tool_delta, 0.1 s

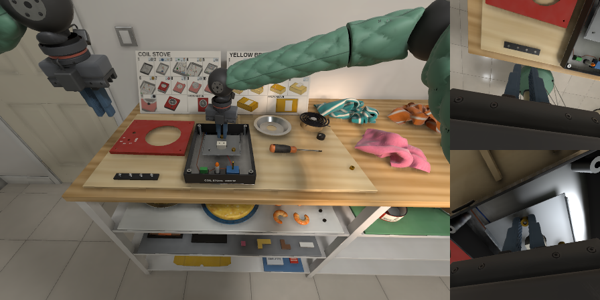R -11 424 578, 0 100 0, 98 0 -19, 13. L -290 213 388, 0 99 14, 100 0 -2, 15. Base. Camera 477, 0 66 75, 100 0 0

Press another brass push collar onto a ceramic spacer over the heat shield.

R500500513500499500488 L501500500 B500500500
